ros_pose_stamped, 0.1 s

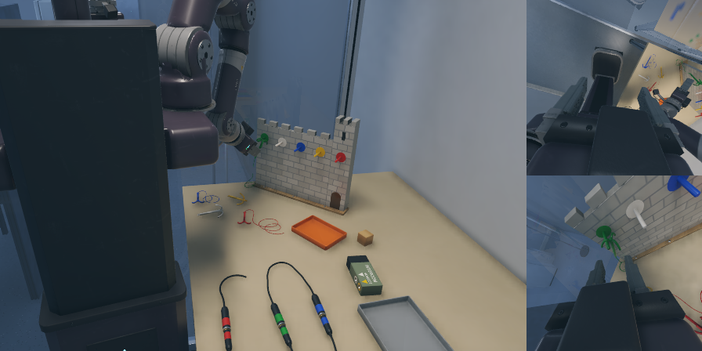R 285 -426 171, 55 -60 -58, -83 -40 -38, 38. L 346 -54 424, 0 0 -100, 0 -100 0, 94. Camera -776 -30 630, 83 -34 -44, -37 -93 3
right_pose: {position: {x: 0.2846, y: -0.4256, z: 0.1705}, orientation: {x: 0.706, y: -0.541, z: 0.451, w: 0.079}}
right_gripper: {position: 0.0380}
left_pose: {position: {x: 0.3464, y: -0.0542, z: 0.4236}, orientation: {x: -1.000, y: 0.000, z: 0.000, w: 0.001}}
left_gripper: {position: 0.0940}

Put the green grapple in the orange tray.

right_pose: {position: {x: 0.2980, y: -0.4420, z: 0.1542}, orientation: {x: 0.703, y: -0.545, z: 0.449, w: 0.079}}
right_gripper: {position: 0.0330}
left_pose: {position: {x: 0.3468, y: -0.0542, z: 0.4235}, orientation: {x: -1.000, y: 0.000, z: 0.000, w: 0.000}}
